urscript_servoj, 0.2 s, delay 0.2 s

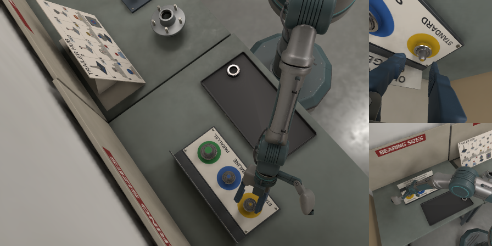R joints -23 78 55 0 12 14, 820 333 74, 54 23 -81, -20 97 14, 55. Torso joints 408. Camera 930 335 1254, -15 -29 -94, -63 76 -14
servoj([-0.3993, 1.3530, 0.9593, -0.0063, 0.2024, 0.2450])
rq_move(100)
set_torso([0.408])

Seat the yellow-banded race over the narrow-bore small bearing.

servoj([-0.3751, 1.0777, 1.4004, 0.0410, 0.0343, 0.1912])
rq_move(35)
